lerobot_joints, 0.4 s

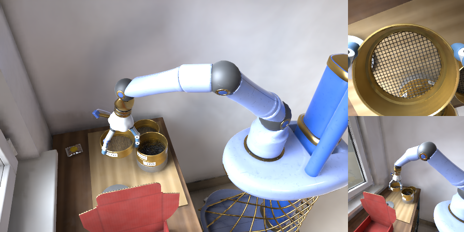R joints -16 43 -43 85 37 53 101, 625 -114 173, 20 -4 -98, -72 -68 -12, 127, tips 0 -73 148, 61 35 148, -62 36 147. Torso joints 525. Base. Camera 604 665 1005, -18 -71 -68, -97 22 2
{"j1.pos": -16.1, "j2.pos": 43.1, "j3.pos": -42.8, "j4.pos": 85.1, "j5.pos": 36.6, "j6.pos": 53.0, "j7.pos": 101.4, "grip.pos": 89, "thumb_x.pos": 0.0, "thumb_y.pos": -73.0, "thumb_z.pos": 147.9, "index_x.pos": 61.0, "index_y.pos": 34.5, "index_z.pos": 147.6, "middle_x.pos": -61.8, "middle_y.pos": 35.7, "middle_z.pos": 147.1, "t1.pos": 525.2, "forward.pos": 0.0, "left.pos": 0.0, "turn_left.pos": 0.0}

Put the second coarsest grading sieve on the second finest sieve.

{"j1.pos": -23.0, "j2.pos": 30.3, "j3.pos": -47.1, "j4.pos": 106.1, "j5.pos": 32.8, "j6.pos": 44.8, "j7.pos": 99.4, "grip.pos": 79, "thumb_x.pos": 0.0, "thumb_y.pos": -60.8, "thumb_z.pos": 149.9, "index_x.pos": 44.6, "index_y.pos": 25.6, "index_z.pos": 149.9, "middle_x.pos": -43.3, "middle_y.pos": 22.5, "middle_z.pos": 149.1, "t1.pos": 525.3, "forward.pos": 0.0, "left.pos": 0.0, "turn_left.pos": 0.0}
